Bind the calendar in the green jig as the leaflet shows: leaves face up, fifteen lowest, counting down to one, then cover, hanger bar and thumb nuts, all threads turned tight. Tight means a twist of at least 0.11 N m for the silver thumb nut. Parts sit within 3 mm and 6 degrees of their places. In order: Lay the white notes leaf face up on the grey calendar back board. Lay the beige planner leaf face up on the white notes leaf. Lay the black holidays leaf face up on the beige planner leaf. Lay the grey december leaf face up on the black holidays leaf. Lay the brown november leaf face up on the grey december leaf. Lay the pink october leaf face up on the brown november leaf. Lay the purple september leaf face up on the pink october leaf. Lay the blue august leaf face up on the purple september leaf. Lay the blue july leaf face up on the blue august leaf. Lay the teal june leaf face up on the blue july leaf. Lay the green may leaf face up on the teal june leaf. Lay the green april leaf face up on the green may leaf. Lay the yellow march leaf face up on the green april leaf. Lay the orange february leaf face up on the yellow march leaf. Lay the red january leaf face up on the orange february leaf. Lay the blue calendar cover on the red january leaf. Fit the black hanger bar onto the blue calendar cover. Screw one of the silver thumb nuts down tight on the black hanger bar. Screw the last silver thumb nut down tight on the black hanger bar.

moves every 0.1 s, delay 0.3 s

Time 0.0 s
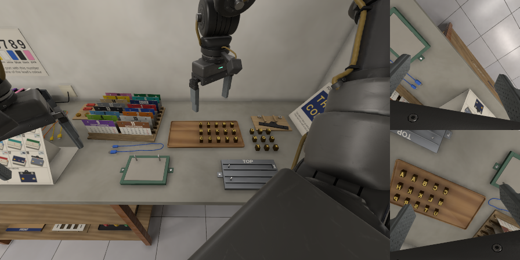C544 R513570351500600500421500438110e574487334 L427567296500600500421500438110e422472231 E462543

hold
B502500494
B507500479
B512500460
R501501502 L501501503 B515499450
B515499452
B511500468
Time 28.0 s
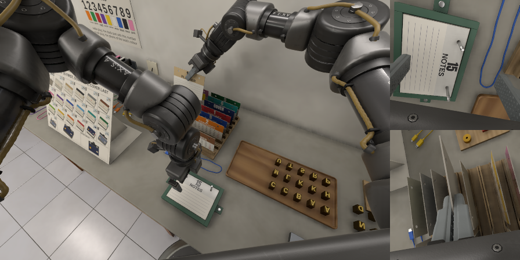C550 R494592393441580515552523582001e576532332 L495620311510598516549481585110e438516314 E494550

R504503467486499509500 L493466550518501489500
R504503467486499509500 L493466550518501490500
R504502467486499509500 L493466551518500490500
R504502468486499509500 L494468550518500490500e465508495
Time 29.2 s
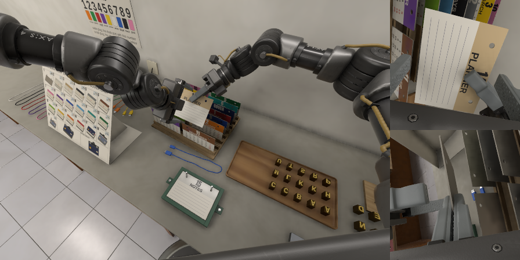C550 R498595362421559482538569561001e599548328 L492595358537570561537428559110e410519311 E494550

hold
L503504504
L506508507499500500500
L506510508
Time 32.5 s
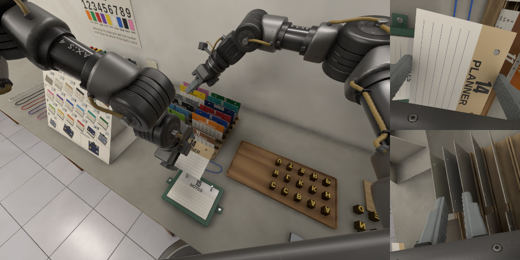C550 R493597381439578511551529581020e582535332 L492614314516595526548470582104e434514313 E494550

R482523518514501491500e467504503 L500518452486500509500
R488526511509501494500e478508502 L501522466490500506500
R495523506505501497500e489510502 L501520483494500503500
R498517502e498509501 L501515493
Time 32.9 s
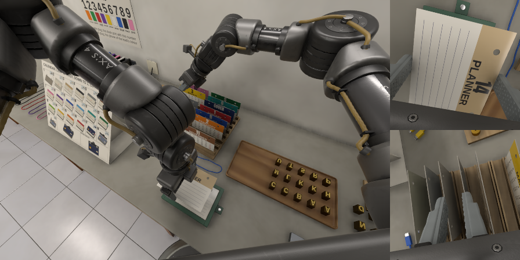C550 R485604389450582527554505584020e569535334 L493620293503600505550494586104e447515313 E494550

R499509501 L500508499
hold
hold
hold
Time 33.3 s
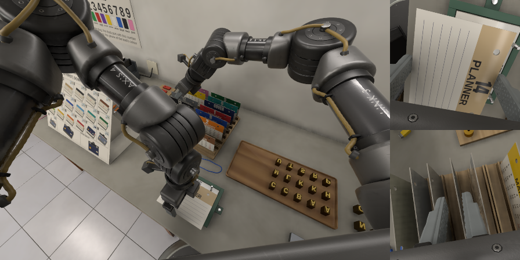C550 R483611391452582531555500584020e566538334 L493626288500600500550500587104e450521314 E494550

hold
R501508501499499501500 L505502509
R502517501498499501500 L508504518500500501500
R502526501498500501500 L510506523
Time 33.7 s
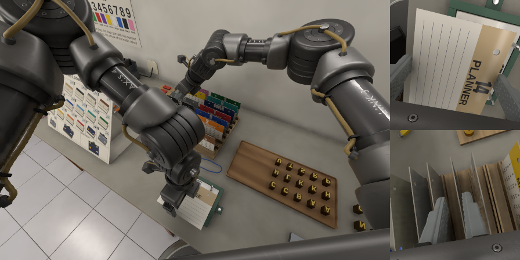C550 R483611391452582531555500584020e566539334 L493626288500600500550500587104e450521314 E494550

R501527501 L509506521
R500524500 L507507514
R500517500 L503506507
R500510499 L501507502
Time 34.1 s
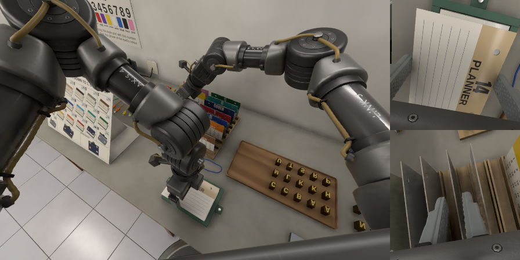C550 R483620391451582529554502584020e565545334 L496628296499600499550501587104e450523315 E494550

R500504499500500500480 L500507500
R499502499 L500507499
L500507500
R500501500 L500511500
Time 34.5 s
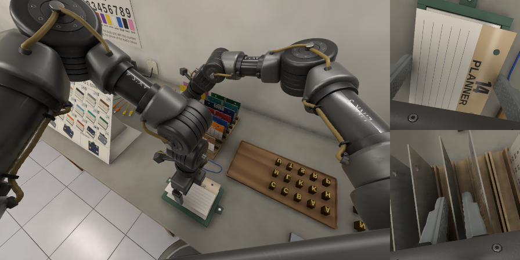C550 R484624391451582530554502584020e565548335 L497631298499600500550500587104e451526316 E494550

L500516500
L500519499
L500518500
L500513500
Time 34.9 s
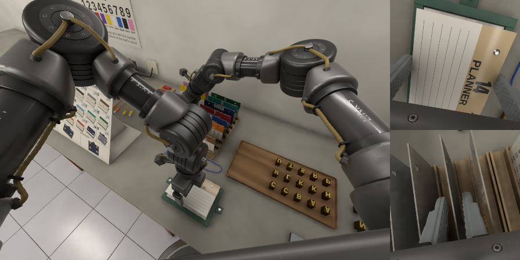C550 R484625391451582530554502584013e565548335 L497635298499600500550501587104e452530317 E494550

R500499500 L500506500501499500510
R500494500
R500485500 L500500499500500500500
R500471499 L500499500
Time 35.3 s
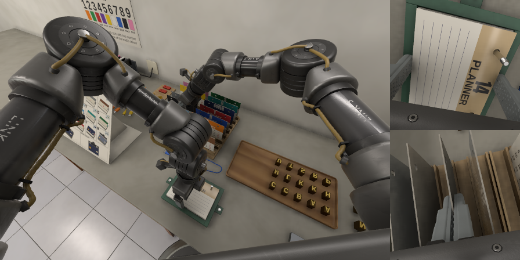C550 R484625391451582529554502584001e565548335 L497641298499600500550500587104e453535317 E494550

R500460499
R499454500
R500452500 L500499499
R500453499 L500491500
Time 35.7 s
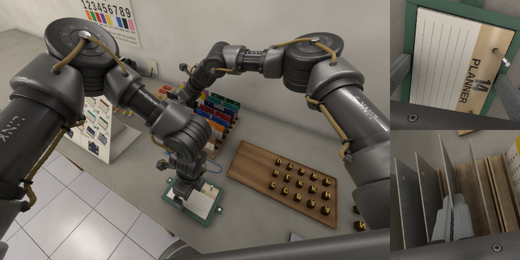C550 R484615391451582530554502584001e566542334 L497641298499600500550500587110e453534317 E494550

R502456497498500501500 L500480501501500500500e499481496
R504467490494499504500 L499465508503500498500e489466494
R508479483489499507500 L498455517506500496500e482459491
R511493479487499508500 L496456532511500493500e471462492
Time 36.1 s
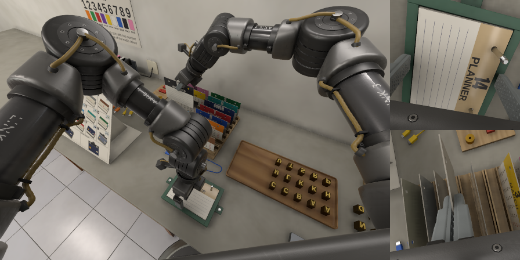C550 R484597391451582529554503584001e567531333 L497637298499600500550500587110e452531317 E494550

R511500478486500509500 L495462544515501491500e466470493
R511504478486500509500 L493467550517501490500e463478494
R510504478485499509500 L493467552518501489500e462482493
R510503478486499509500 L493467550518501489500
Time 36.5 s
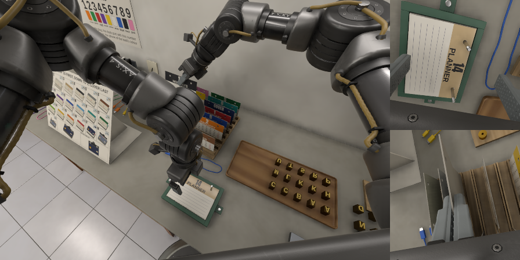C550 R487592384442580516552521582001e576531332 L496621309508599514549484586110e442517314 E494550

R510502478486499509500 L493466549518501489500
R512503477486499508500 L493465550518501489500
R511502478486499508500 L493465551518500490500
R511503478486499509500 L493467551518500490500e463504494
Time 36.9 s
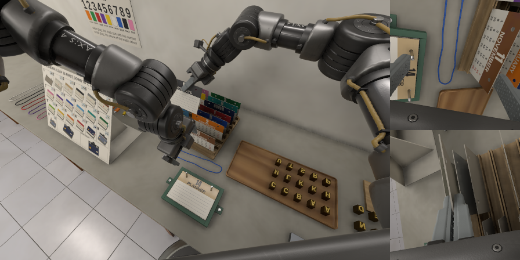C550 R491594375433574501548542577001e586537332 L493608328522591536546458578110e427512311 E494550

R511502479486500509500 L495470549517501490500e465508495
R510502482488500507500 L499482542514501492500e476514499
R506501487492499505500 L503496531508500495500
R504501492495499504500 L505506519504500497500
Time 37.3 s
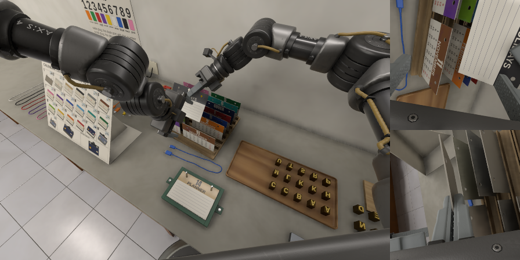C550 R496595366425565488542561567001e595545330 L491595348534576556540435565110e412513309 E494550

R502500495497499503500 L505506511
R502500497498500501500 L503505504
hold
hold
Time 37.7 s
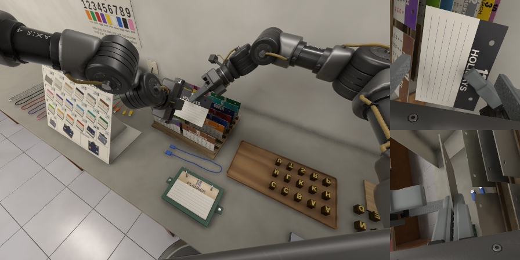C550 R498595363421559482538569562001e599548329 L492595358538569561536428559110e410518310 E494550

hold
hold
L503504503
L505508506
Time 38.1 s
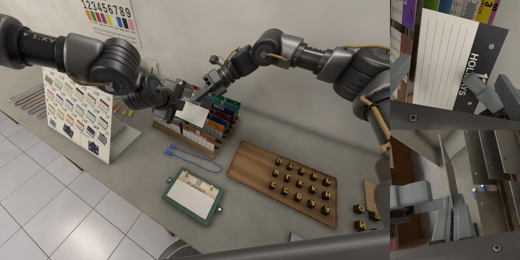C550 R498595362421559481538570561001e599548329 L492595358538569561536428559110e410519311 E494550

L506509508
L505507507
L503504504
L501503502
hold
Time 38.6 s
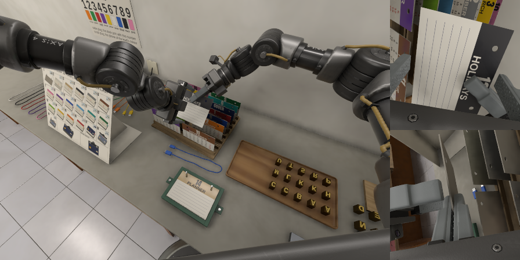C550 R498595362421559481538570561001e599548329 L494598360538569561536428559110e412522312 E494550

L500500500
hold
L500499500500500501487
hold
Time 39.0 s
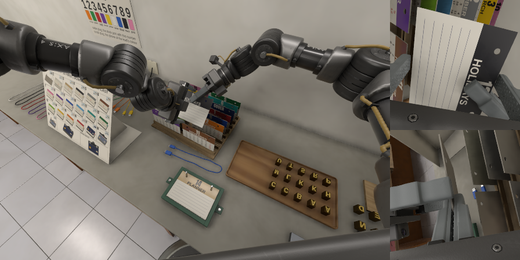C550 R498595362421559481538570561001e599548329 L495599361538569561536428559110e412523313 E494550

hold
hold
hold
hold
hold
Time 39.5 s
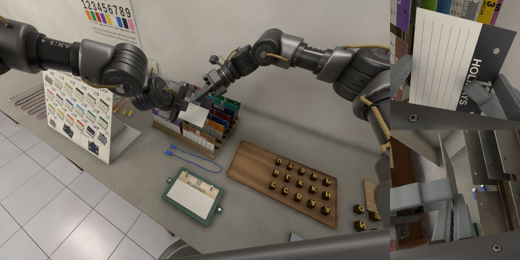C550 R498595362421559481538570561001e599548329 L495599361537570561537428559104e413522313 E494550

hold
R500500500500500500519
hold
hold
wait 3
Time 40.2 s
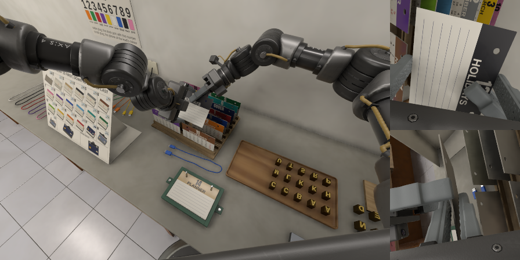C550 R498595362421559481538570561020e599548329 L495599361537570561537428559104e413522313 E494550

R505496501 L498505495499500500500
R514489504 L494513487
R520484511503500498500 L492519473496500502500e500502501
R519485519508500495500 L494520459492500505500e509491500
R510491527512501493500 L497519447487500508500
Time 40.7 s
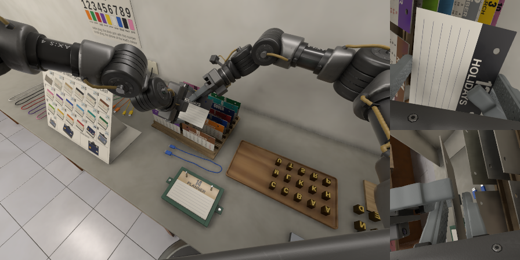C550 R500593363421559481538570561020e600547328 L494601359537570561537429560104e412523313 E494550

R496503528515501491500 L499516444484499510500
R485511528516501490500 L501513444483499510500
R481514528516501490500 L500512444483499510500e536479497
R481514528516501490500 L500512443483499510504e536483497
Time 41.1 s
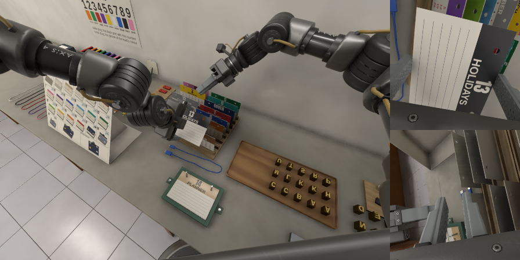C550 R504590372426567490543557570020e597540329 L492608341531581550542441569104e418519313 E494550

R481514528516501489500 L501511442483499511500e536488498
R482513528517501489500 L502511441483499511500e534493499
R481513528517501490500 L501511442483499511500e533495499
R481516529517501490500 L500513442482499510500e532500499
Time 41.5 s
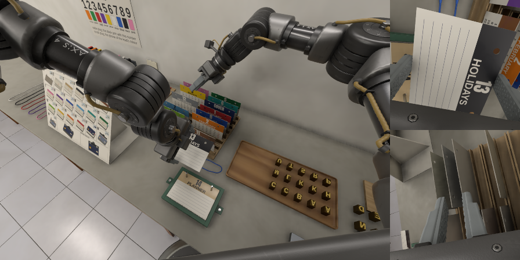C550 R497596383436577506550535579020e585536332 L492613319519593531547464580104e431513312 E494550

R481520529516501490500 L501515443483500510500
R485524524514501491500 L501518452486500508500
R490526515509501494500 L501521467490500506500
R496524507505501497500 L501520483494499503500
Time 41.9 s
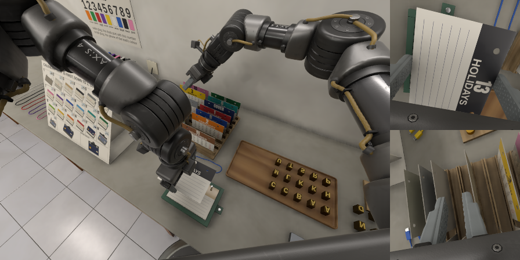C550 R490602394447582524554510584020e571535333 L493618297505599510549489586104e444513312 E494550

R498517503 L501515493
R499510501 L500508498
R499503499 L500503500
L500501500
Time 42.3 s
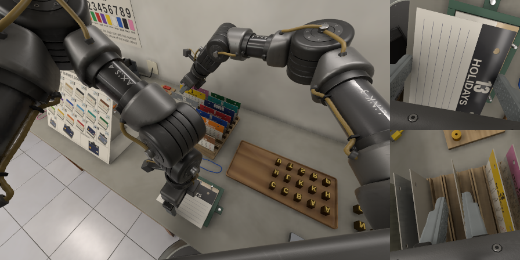C550 R488611398452582531555500584020e565540334 L493626288500600500549500587104e451520314 E494550

hold
hold
R501508501499500501500 L504502509
R501516502498499502500 L508504518500501500500
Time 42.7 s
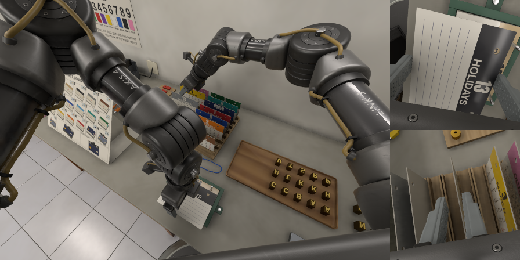C550 R488611398452582531555500584020e565540334 L493626288500600500549500587104e451521314 E494550

R501525502 L510506523
R500528501 L509506521
R500525500 L506506514
R500517499 L503506507
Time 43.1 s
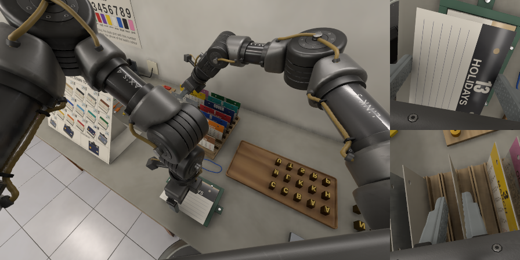C550 R488616399451582529554502584020e565544335 L495628294500600500550500587104e451523315 E494550

R500509499 L501507502
R500505500500501500480 L500507500
L500507499
R500501500 L500507499
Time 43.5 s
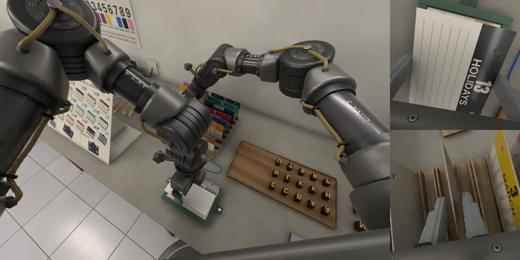C550 R488624398451582529554502584020e565549335 L497630298500600500550500587104e451525316 E494550

L500511500e504507501
L500515500e506510501
R500500500 L500519500
L500518500
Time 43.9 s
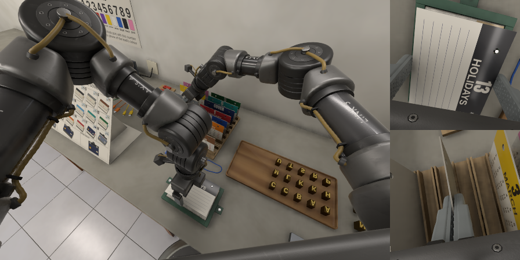C550 R488625399451582530555502584001e564550335 L497634298500600500550500587104e452528316 E494550

L500512500
R500499500 L500505500500500500510
R500494500 L500501500
R500486500
